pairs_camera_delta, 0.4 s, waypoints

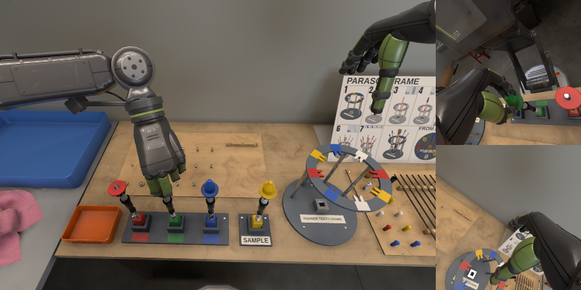R 252 -106 369, 0 66 75, 0 -75 66, 96, tips 15 -12 123, 21 106 124, 4 106 125, -13 107 122, -28 104 102. L -117 80 435, 0 66 75, -37 -69 62, 17, tips 15 -30 125, 25 -62 126, 6 -62 125, -9 -40 59, -21 -39 54. Base. Head 0 49. Camera 619, 0 -66 -75

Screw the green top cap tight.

R: position x=+1 y=+0 z=-1 rotation rx=+0.0 ry=+0.0 rz=+0.1 | L: position x=+0 y=+0 z=+0 rotation rx=+0.5 ry=+32.5 rz=+37.4 grip=-14 thumb thumb_x=+0 thumb_y=-9 thumb_z=-2 index index_x=-1 index_y=+6 index_z=-1 middle middle_x=+0 middle_y=+3 middle_z=-1 ring ring_x=+0 ring_y=+0 ring_z=-1 little little_x=+0 little_y=-1 little_z=-1 | base forward=+0 left=+0 turn_left=+0.0 | head pan=-0.7 tilt=-0.5
